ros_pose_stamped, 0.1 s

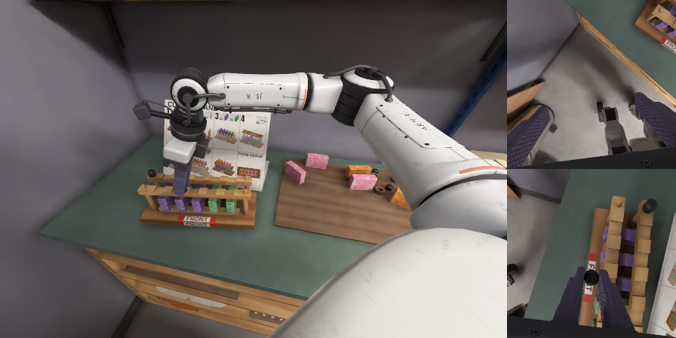R 538 -107 175, 19 23 -95, 77 -64 0, 21. L 480 216 404, 0 0 -100, 0 -100 0, 128. Base. Head -36 40. Camera 139 -50 533, 62 -45 -64, -59 -81 0
right_pose: {position: {x: 0.5381, y: -0.1073, z: 0.1753}, orientation: {x: -0.896, y: -0.417, z: -0.138, w: 0.067}}
right_gripper: {position: 0.0210}
left_pose: {position: {x: 0.4801, y: 0.2156, z: 0.4044}, orientation: {x: -1.000, y: 0.000, z: -0.001, w: 0.000}}
left_gripper: {position: 0.1280}
base: {forward: 0.0000, left: 0.0000, turn_left: 0.000}
head: {pan: -0.627, tilt: 0.697}

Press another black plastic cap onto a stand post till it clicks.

right_pose: {position: {x: 0.5794, y: -0.0757, z: 0.1873}, orientation: {x: -0.895, y: -0.417, z: -0.145, w: 0.065}}
right_gripper: {position: 0.0000}
left_pose: {position: {x: 0.4802, y: 0.2158, z: 0.4043}, orientation: {x: -1.000, y: 0.000, z: 0.000, w: 0.000}}
base: {forward: -0.0002, left: 0.0001, turn_left: 0.000}
